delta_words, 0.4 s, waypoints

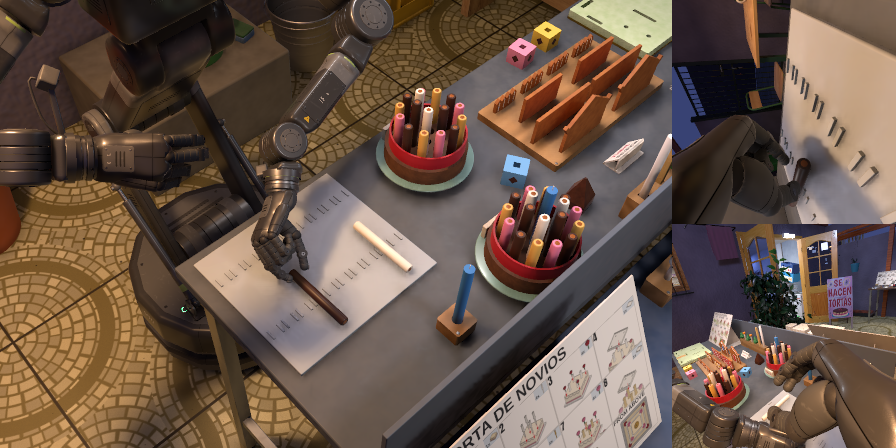R -215 776 748, 47 61 64, 88 -28 -37, 24, tips 15 27 124, 23 66 126, 7 66 125, -10 40 66, -21 39 60. L -76 1094 752, 53 63 -56, 73 1 69, 11, tips 15 -28 124, 15 -65 125, 7 -43 74, -10 -40 66, -21 -39 59. Base. Camera 1932, 0 79 62, 100 0 0

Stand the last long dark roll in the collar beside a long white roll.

R right 0 tipaway 0t500500500i500500500m500499500l500500500 L down 14 away 1 open 1t500499500i500500500m500500499r500500500l501500499 B500500500
